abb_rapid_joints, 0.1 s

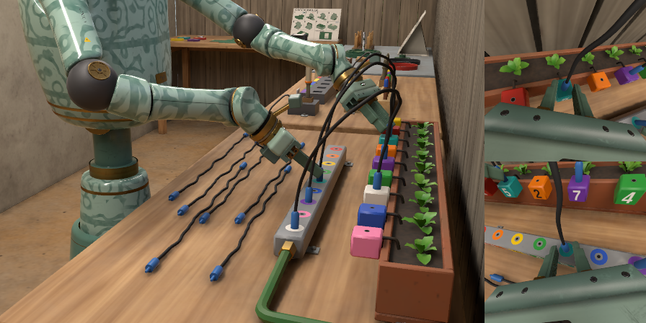R joints 34 33 -58 88 29 -43 46, 552 -145 68, 70 30 -65, 41 -91 2, 28. L joints 55 9 -59 52 44 -41 29, 680 55 125, 69 -31 -65, -41 -91 0, 28. Torso joints 471. Base. Camera 746 -1316 439, -28 92 -29, 96 29 0
T_ROB_R: MoveAbsJ [33.8,33.1,-58.2,88.2,28.7,-43.3,45.6], vmax, fine, tool0;
T_ROB_R: g_MoveTo 28.4;
T_ROB_L: MoveAbsJ [54.9,8.9,-59.1,51.8,43.8,-41.4,29.1], vmax, fine, tool0;
T_ROB_L: g_MoveTo 28.4;
Set_torso [470.5];
Set_base [0.0,0.0,0.0];

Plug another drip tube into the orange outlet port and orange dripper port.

T_ROB_R: MoveAbsJ [31.9,35.4,-57.2,92.6,28.3,-45.1,47.1], vmax, fine, tool0;
T_ROB_L: MoveAbsJ [52.4,12.8,-58.1,60.6,42.3,-45.8,33.4], vmax, fine, tool0;
Set_base [0.0,0.1,0.0];
